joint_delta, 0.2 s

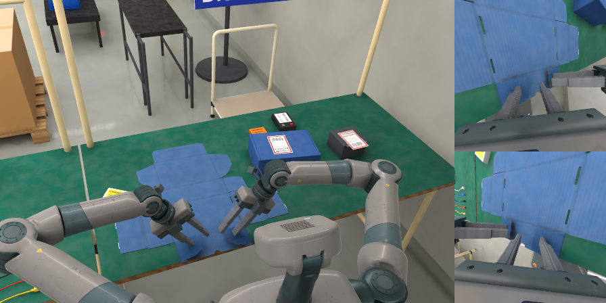R joints 89 37 -84 122 -82 61 -100, 487 7 43, -4 56 -82, 6 -82 -57, 50. L joints 111 53 -111 129 107 -46 72, 480 113 44, 4 -56 -83, 6 -82 56, 50. Torso joints 513. Base. Camera -318 268 1077, 74 -22 -64, -25 -97 4

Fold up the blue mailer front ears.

R598500500479579611491501 L598490509478573359505501 B500500500
